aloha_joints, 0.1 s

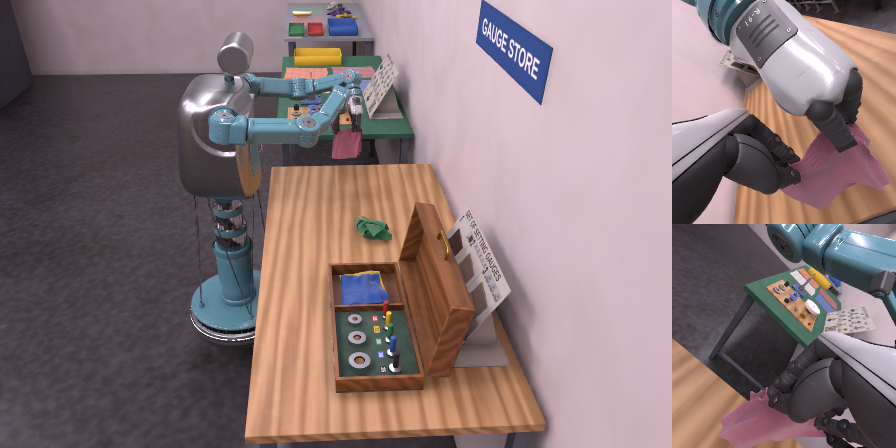R joints 87 -6 -72 63 89 -69 -27, 472 162 196, 0 0 -100, -2 100 0, 0, tips 13 36 123, 22 41 122, 4 48 126. L joints 76 34 -51 76 92 -84 -44, 558 174 198, 0 0 -100, -20 98 0, 0, tips 14 -36 125, 24 -50 125, 7 -51 125. Torso joints 329. Base. Camera 384 -2092 1143, 3 84 -53, 100 -4 0
[1.325, 0.602, -0.887, 1.325, 1.604, -1.472, -0.761, 0.00, 0.014, -0.036, 0.125, 0.024, -0.050, 0.125, 0.007, -0.051, 0.125, 1.518, -0.113, -1.250, 1.097, 1.545, -1.212, -0.466, 0.00, 0.013, 0.036, 0.123, 0.022, 0.041, 0.122, 0.004, 0.048, 0.126, 0.329, 0.000, 0.000, 0.000]

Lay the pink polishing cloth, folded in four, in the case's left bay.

[1.328, 0.597, -0.889, 1.324, 1.601, -1.472, -0.758, 0.00, 0.018, -0.060, 0.115, 0.020, -0.038, 0.121, 0.005, -0.042, 0.120, 1.516, -0.105, -1.249, 1.108, 1.545, -1.211, -0.463, 0.00, 0.017, 0.054, 0.116, 0.020, 0.037, 0.120, 0.005, 0.037, 0.120, 0.329, 0.000, -0.007, -0.001]
